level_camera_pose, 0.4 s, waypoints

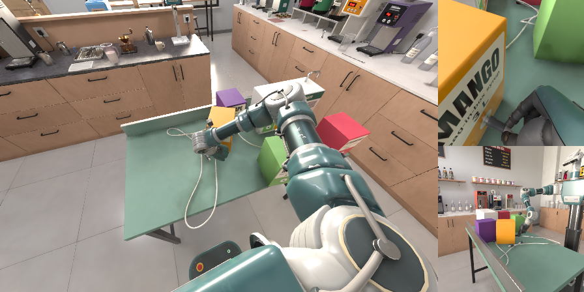R -7 635 451, -21 87 45, 96 27 -6, 0, tips 14 40 124, 16 57 126, 7 45 63, -10 42 57, -22 41 51. Base. Camera 690, 0 79 61, 100 0 0
R498659363479587545596527494000t500500500i500500500m500500500r500500500l500500500 B500500500

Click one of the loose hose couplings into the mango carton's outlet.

R498658365479586547596527494000t506538478i509461476r500501499
